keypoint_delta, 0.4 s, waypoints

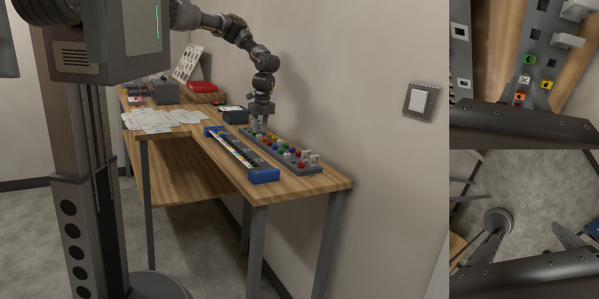R -159 32 310, 0 100 0, -24 0 -97, 110. L 168 418 1296, 0 100 0, 93 0 37, 32. Base. Camera 479, 1 37 93, 100 -3 0

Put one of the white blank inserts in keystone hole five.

R499500500 L499521500502499501502500501 B500500500
